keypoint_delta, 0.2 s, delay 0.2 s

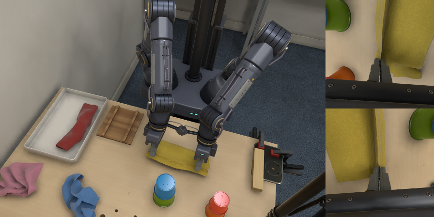R 18 947 576, -10 95 -30, -29 -32 -90, 2. L 187 948 521, -10 95 -31, 29 32 90, 2. Base. Camera 988, 4 76 64, 100 -6 0

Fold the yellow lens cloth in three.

R513511540489489465488478461 L513511540490487464488476460 B500500500
